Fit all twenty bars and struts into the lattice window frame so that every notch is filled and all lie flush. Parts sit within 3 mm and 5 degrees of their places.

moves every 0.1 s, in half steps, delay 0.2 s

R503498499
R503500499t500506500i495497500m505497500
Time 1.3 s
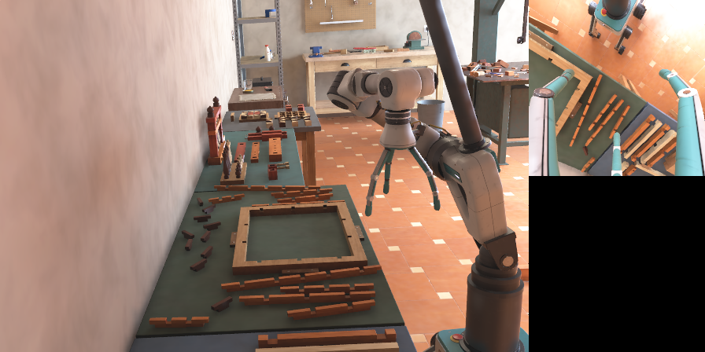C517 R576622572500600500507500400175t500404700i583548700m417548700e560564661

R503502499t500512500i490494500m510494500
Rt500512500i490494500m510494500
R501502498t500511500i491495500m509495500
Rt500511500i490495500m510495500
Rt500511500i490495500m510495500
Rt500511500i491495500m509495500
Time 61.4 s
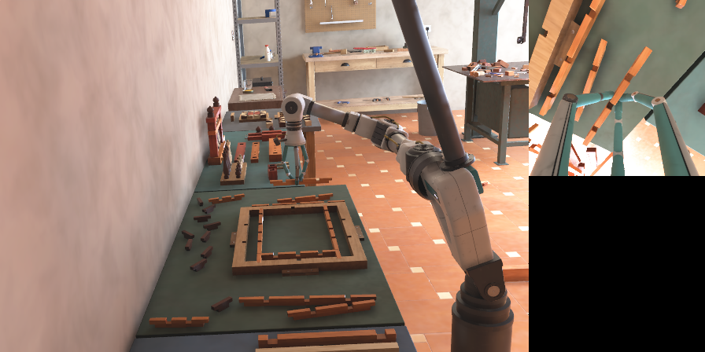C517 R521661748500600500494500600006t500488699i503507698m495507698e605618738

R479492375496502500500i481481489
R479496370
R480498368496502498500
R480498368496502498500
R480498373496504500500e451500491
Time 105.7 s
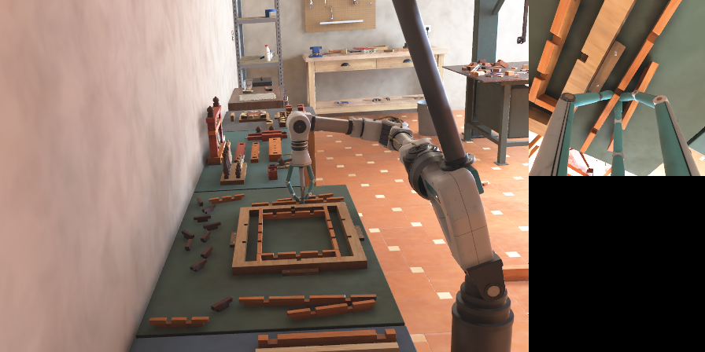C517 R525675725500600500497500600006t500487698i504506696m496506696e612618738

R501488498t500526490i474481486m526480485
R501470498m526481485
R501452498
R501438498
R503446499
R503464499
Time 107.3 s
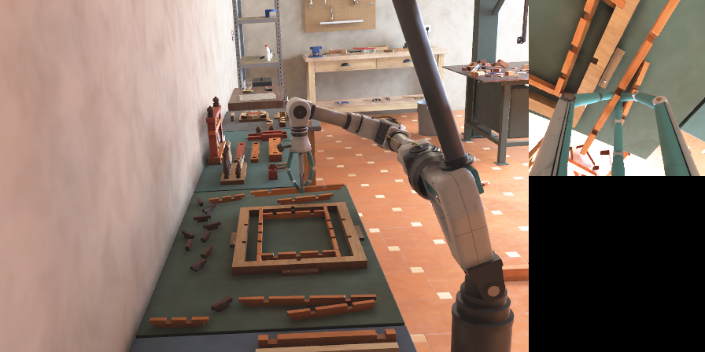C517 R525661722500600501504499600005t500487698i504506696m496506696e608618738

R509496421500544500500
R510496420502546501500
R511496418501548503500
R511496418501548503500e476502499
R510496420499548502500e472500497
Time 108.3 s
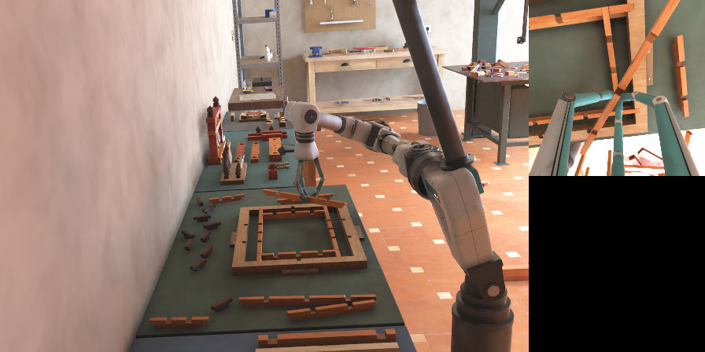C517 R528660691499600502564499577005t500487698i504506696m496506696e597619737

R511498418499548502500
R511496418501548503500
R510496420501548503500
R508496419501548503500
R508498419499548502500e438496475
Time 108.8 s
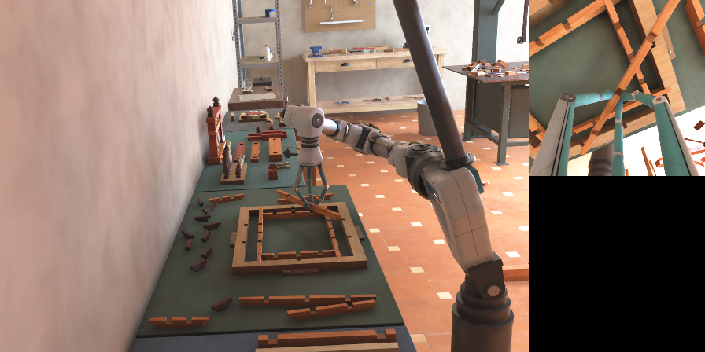C517 R530660673498600503588500548005t500487698i504506696m496506696e583621733

R511498418499548502500e443484475
R511498420499548502500e449474476
R510500424499546502500e454470476
R509510433499540502500
R507518443499534502500
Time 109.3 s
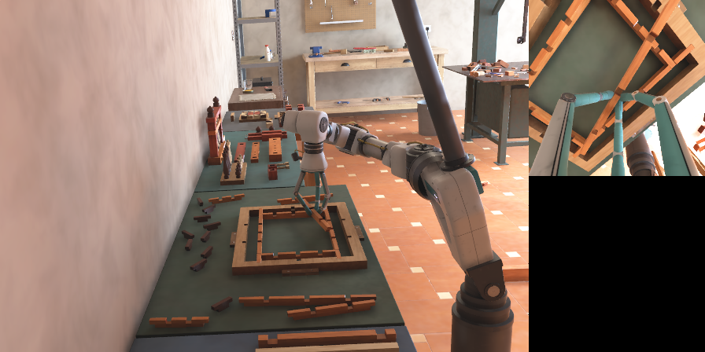C517 R531660656498600504599502516005t500487698i504506696m496506696e570617728

R506526458499524502500
R505528473500514500500
R505522487
R503510495500502500500
hold
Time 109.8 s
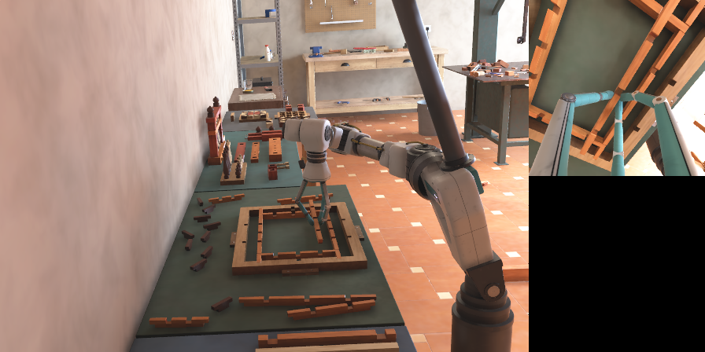C517 R532665648498600504600502500005t500487698i504506696m496506696e564617725

R501498498
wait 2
R503504499502500501500
R503510499503500499500
R504516497
R502514496
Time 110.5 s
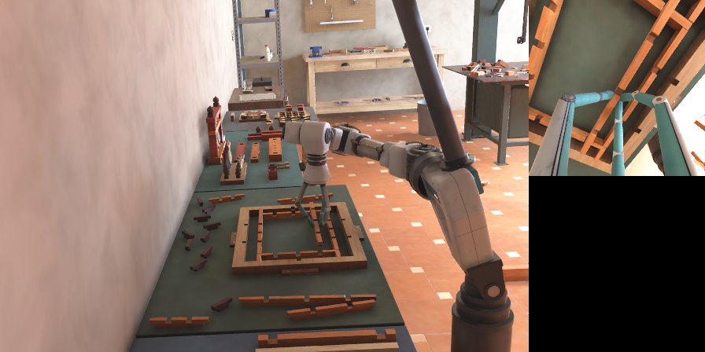C517 R532667648498600504600502499005t500487698i504506696m496506696e564618725

R503510495
R503506495
R503504495
R501504494
R502504496
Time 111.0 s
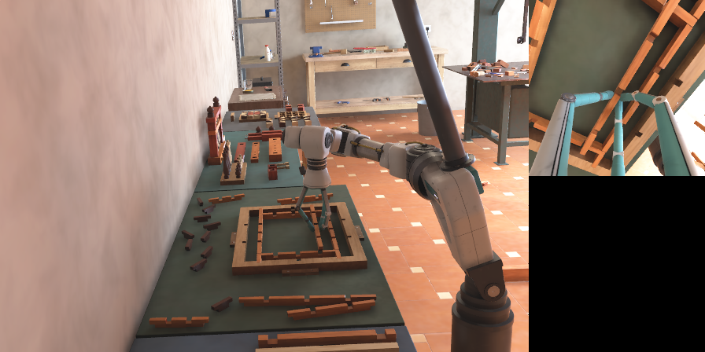C517 R532669648498600505600502499005t500487698i504506696m496506696e564619724

R502506496
R503506499
R502506501
hold
R497500501
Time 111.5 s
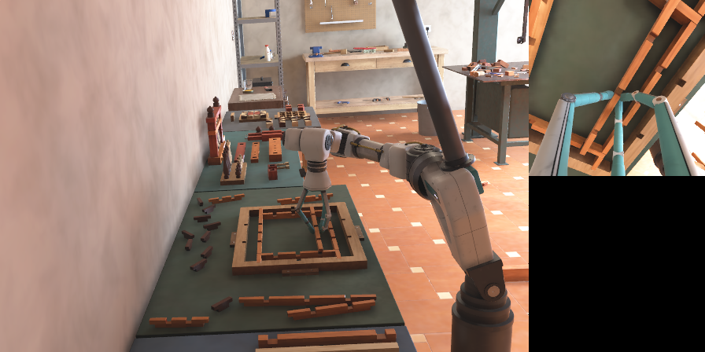C517 R532671648498600505600502499005t500487698i504506696m496506696e563619724

hold
R496498498t500526489
hold
R500500496
hold
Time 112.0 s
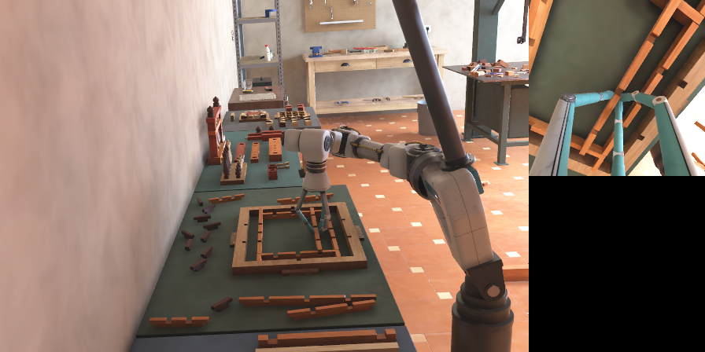C517 R532672648498600505600502499005t500488698i504507696m496507696e564620725

R503500495
R505500496
R506500496
R504500500
R504502502
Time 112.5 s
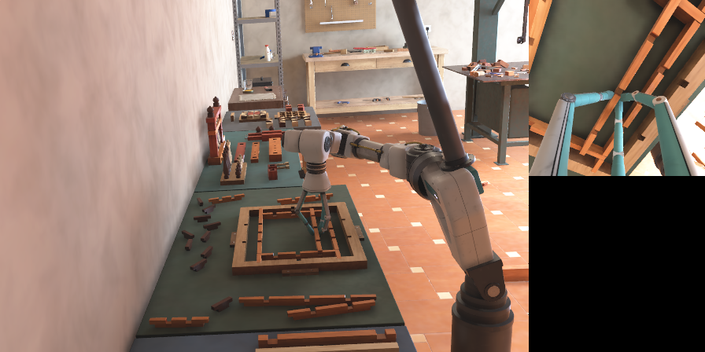C517 R532672647498600505600502499005t500488698i504506696m496506696e563620724

R502504501
R501506498
R499504497
hold
hold
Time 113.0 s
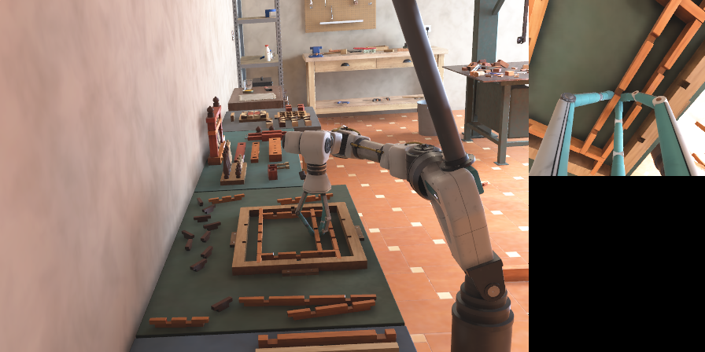C517 R532673648498600505600502499005t500488698i504506696m496506696e564620725

hold
Rt500520493i480485490m520485490
Rt500507498i493495497m507495497
Rt500499500i501500500m499500500
Rt500499500i501501500m499501500
Rt500499500i501501500m499501500
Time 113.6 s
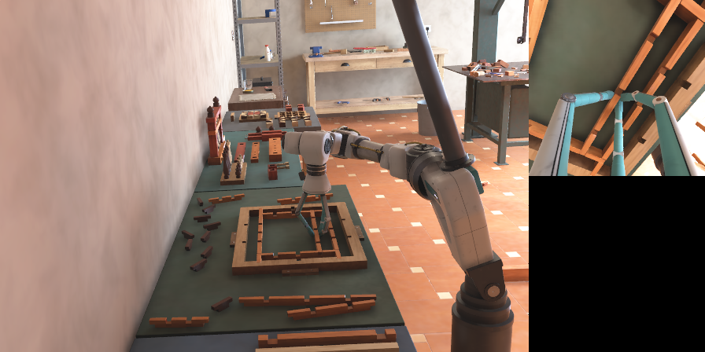C517 R532674648498600505600502499007t500487698i504507697m496507697e564621725

Rt500499500i502501500m499500500
Rt500497500i502501500m498501500
Rt500497499
Rt500499500i501500500
Ri505501501m494501501
Rt500499501i507501501m492501501
Rt500498501i508501502m492501502
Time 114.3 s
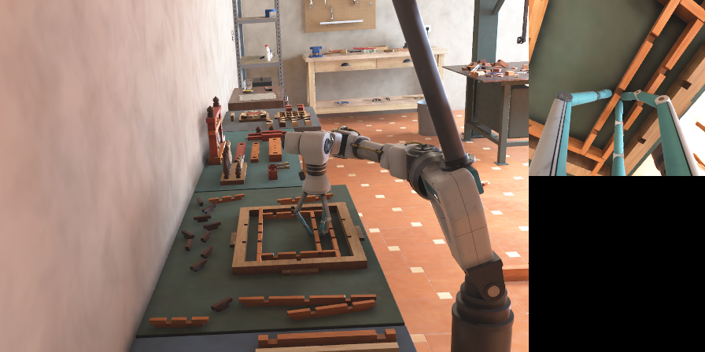C517 R532674648498600505600502499016t500483698i509509697m492509697e564621725

hold
Rt500498501i503500501m497500501
hold
Ri501500500
hold
Rt500499500i502501500m499501500
R505496498
R507486499
R505468498m499500500
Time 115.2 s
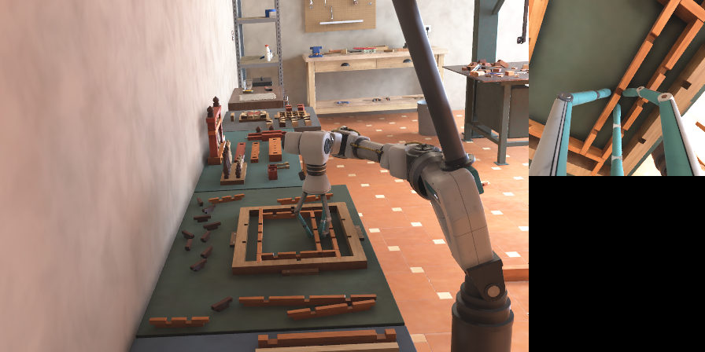C517 R532674648498600505600502499028t500480700i517510699m483510699e564621725

R502446492500498500500e494476495
R499428479500494500500e482458486
R498428456500482500500e463448472
R495444430501470498500e444442456
R491464408499460497500e431450442
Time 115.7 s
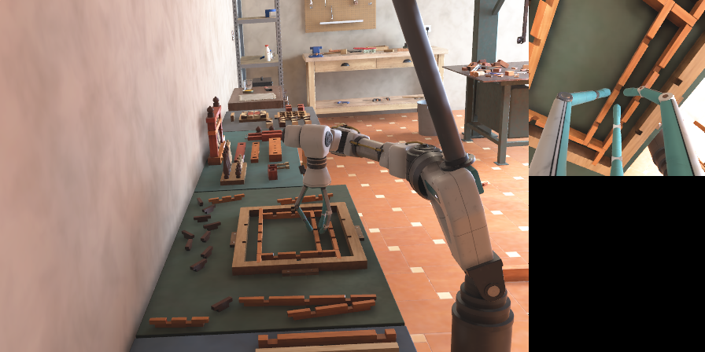C517 R532667647498600505600502500030t500479700i518511699m481511699e562617724

R489482398499454497500e425464432
R489492393499452497500e425472428
R490498392499452497500e431466424
R490498392499452497500e434470422
R490498392498452499500e438478419
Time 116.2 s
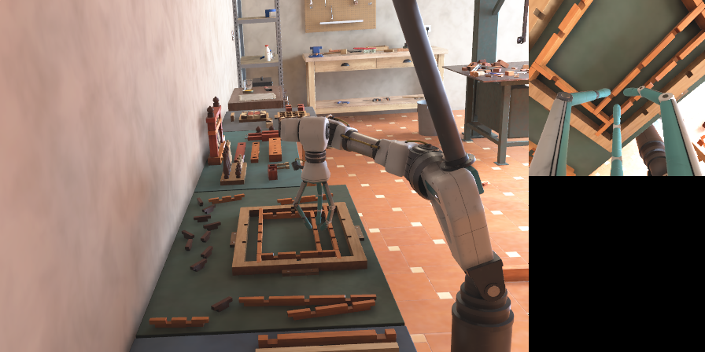C517 R530659627499600504595500530030t500479700i518511699m481511699e544605707

R489498393498452499500
R487498393498452499500
R489498393498452499500
R489498393498452499500
R489498393498452499500
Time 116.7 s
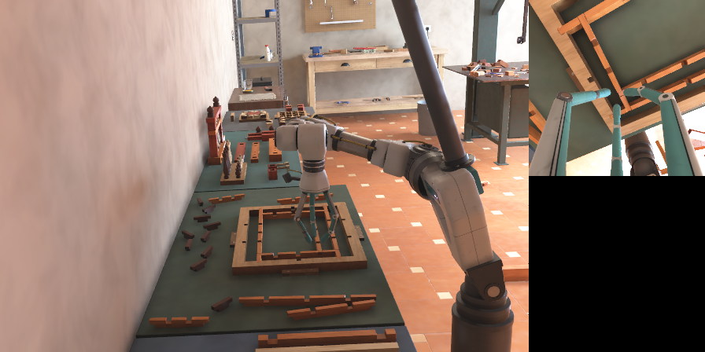C517 R527659608499600504581499558030t500479700i518511699m481511699e533601692

R489498393498452499500
R490498392498452499500
R489498393498452499500
R489500393498452499500
R489498393496452498500e482500408
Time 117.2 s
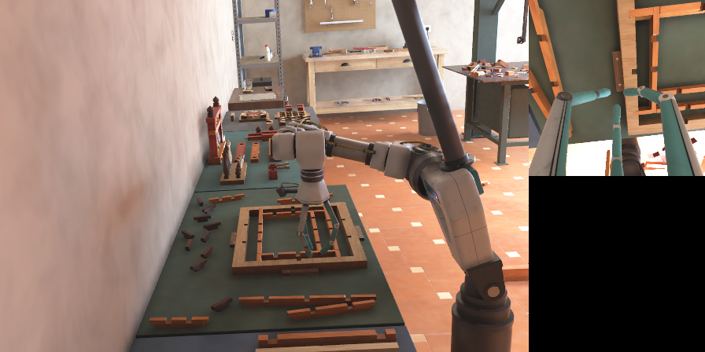C517 R524659583500600503553498585030t500479700i518511699m481511699e522602666

R491500394496454500500
R490502396497454501500
R492512406497458501500
R492528419497464501500
R494538441497474501500
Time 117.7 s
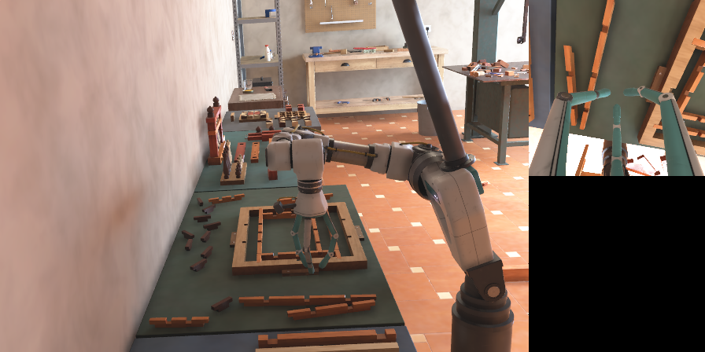C517 R522660563500600501525499597030t500479700i519511699m481511699e520601650

R498540465
R499532484500492500500
R501518494
hold
hold
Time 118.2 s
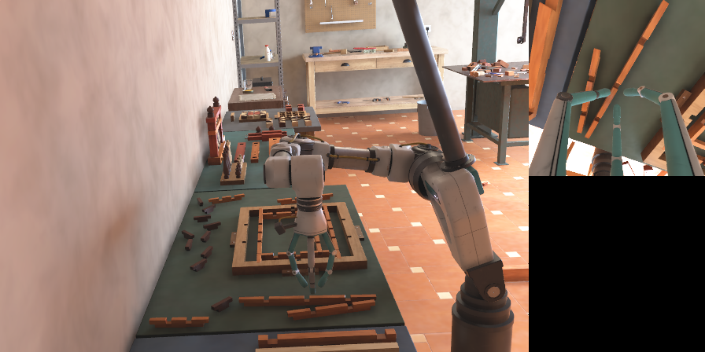C517 R521667552500600501507499600030t500479700i519511699m481511699e519606639

hold
R504516497t500498500i501501500m499501500
R503532495499500502500
R503542495
R502538496
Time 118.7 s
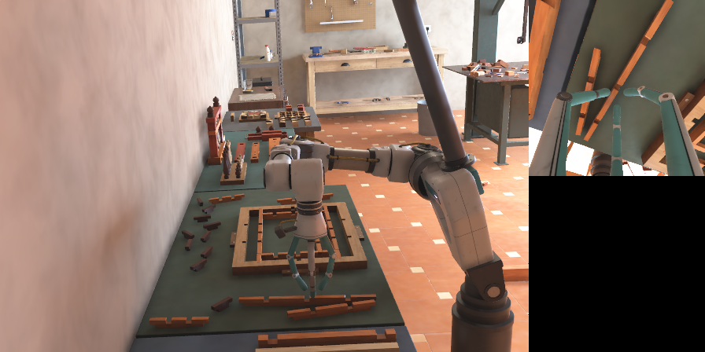C517 R521669552500600500507499600031t500478700i519511699m481511699e518606639

R503524499
R503512499500500500500
hold
hold
hold
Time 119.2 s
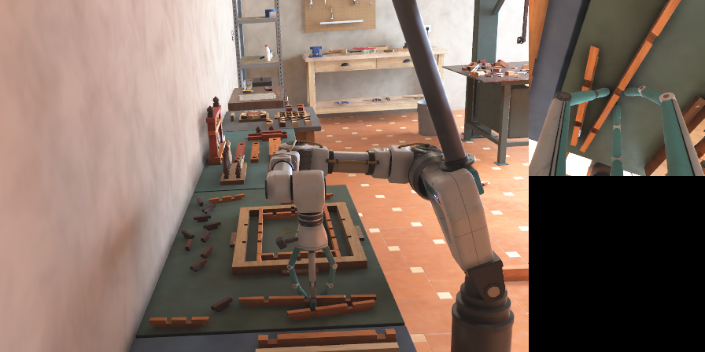C517 R521675551500600500506500600033t500477700i519512699m481512699e518610640

Rt500506500i496497500m504497500
Rt500511500i491494500m509494500
Rt500512500i490494500m510494500
Rt500505498i495497498m505497498
Rt500514494i485491492m516490492
Rt500524489i474483485m527483485
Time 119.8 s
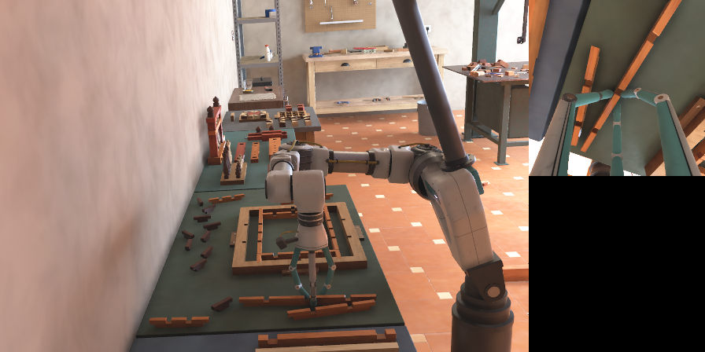C517 R521675551500600500506500600015t500485700i512508700m488508700e518610640

Rt500527488i473481485m528481485
Rt500529488i478481488m521480488
R501488498t500528488i479480488
R501472498t500526489i479479488m519479488
R501452498i480479488m519478488
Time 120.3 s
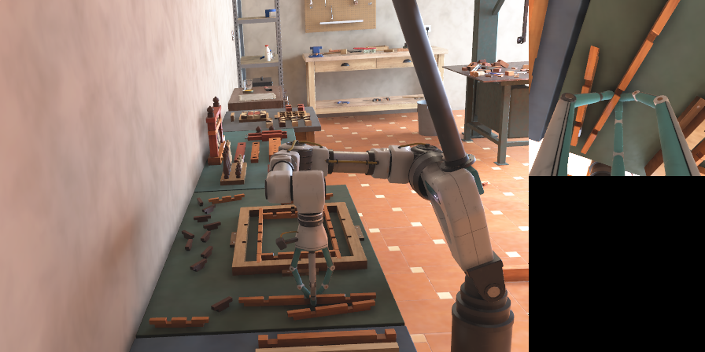C517 R521675551500600500506500600006t500488698i504506696m496507696e518610640

R503440499
R503446499t500527489i481478488m518478488
hold
R501484498
Ri483478489m517478489
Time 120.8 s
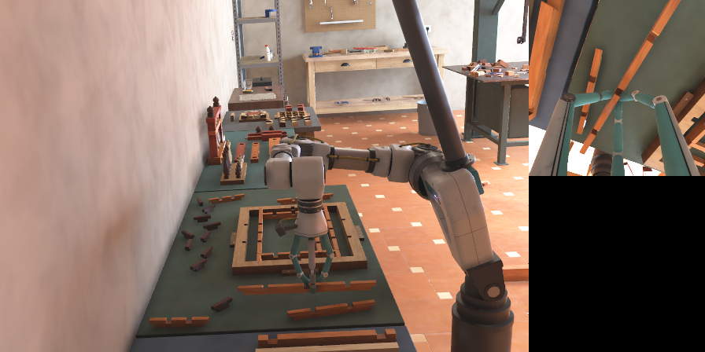C517 R521666551500600500507500600005t500487698i504506696m496506696e519605639

hold
Rt500528488m516477489
R503496499
R501484507500504500500i484478489m515477489
R499472520500510500500
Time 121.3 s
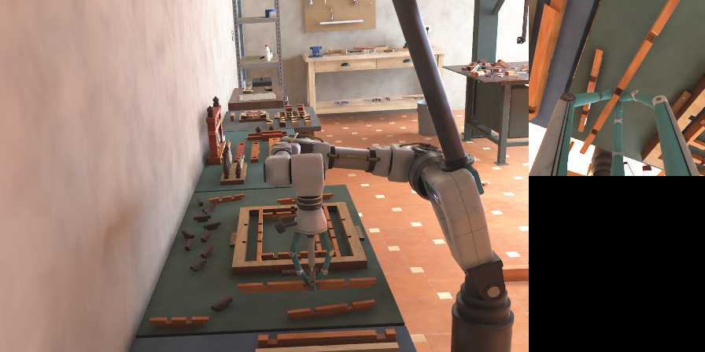C517 R521665551500600500506500600005t500486698i504505696m496505696e519605639

R493468541500520500500t500528489i475483486m525483486
R489474562502528501500
R482484583502538501500
R482490596502544501500
R480494604502548501500
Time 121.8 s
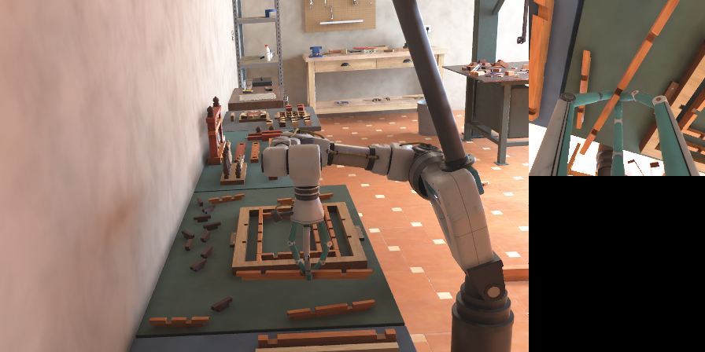C517 R519660561500600500521500598005t500487698i504506696m496506696e519602648

R479496606502548501500
R479498606502548501500
R479498606502548501500
R479498606502548501500
R479498606502548501500e536502597
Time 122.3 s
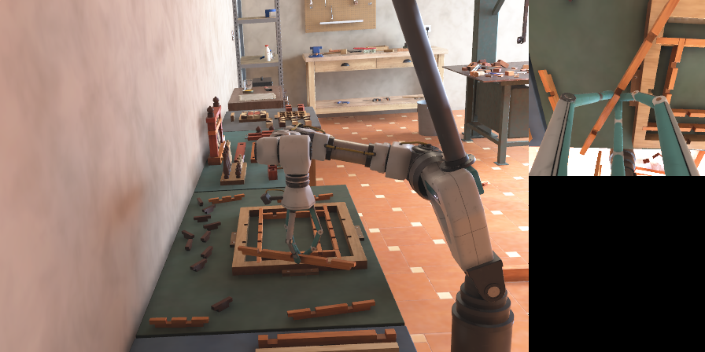C517 R514660581499600501550500587005t500487698i504506696m496506696e522603665

R479498606502548501500
R480498604502548501500
R479496606502550501500
R479498606502550501500
R479498606502550501500
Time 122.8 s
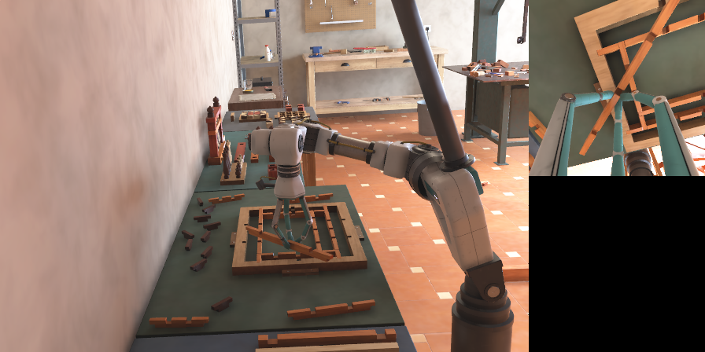C517 R509660606499600501579500561005t500487698i504506696m496506696e531604689

R479498606501548503500
R479498606503548504500
R479496606503548504500e558506570
R479498604504548502500e556506562
R480500600502546501500e556506558
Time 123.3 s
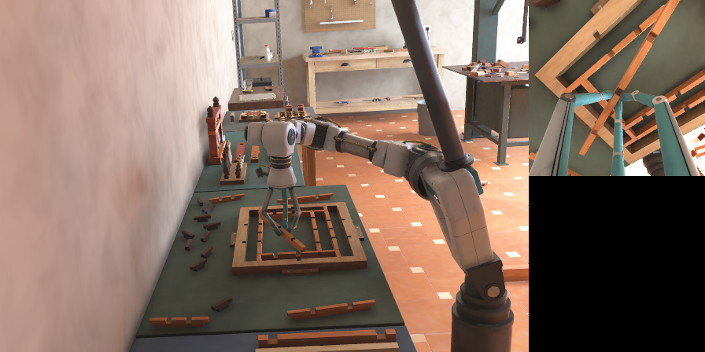C517 R505660626498600502594501533005t500487698i504506696m496506696e540606702

R482510588502540501500
R487518574501534503500
R491526549501524503500
R496528529501514503500
R498522513502506501500
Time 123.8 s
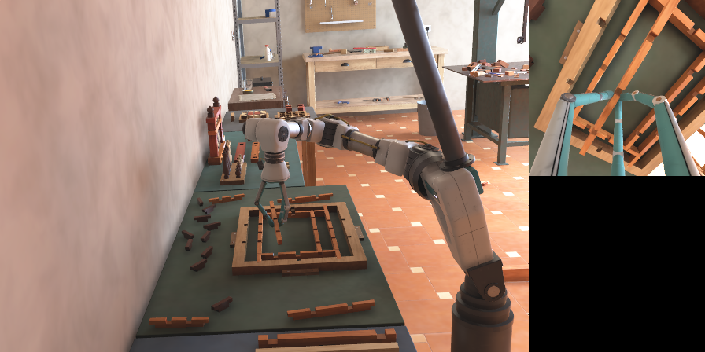C517 R500663646498600503600502502005t500487698i504506696m496506696e552608715

hold
hold
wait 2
R503504499
R503510499503502499500
R504516500
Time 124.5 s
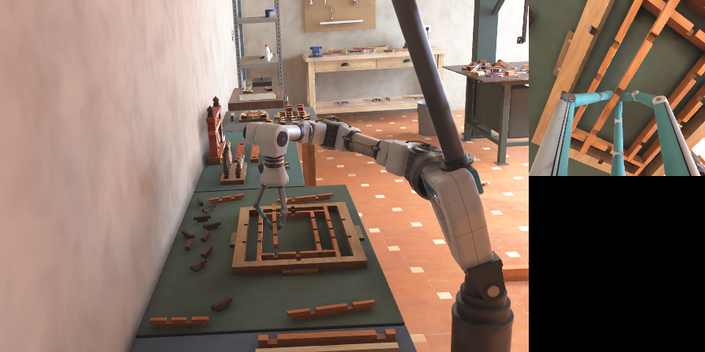C517 R500666648498600504600502500005t500487698i504506696m496506696e553609716

R504514497
R505512496
R503506495
R503504495
R501502494
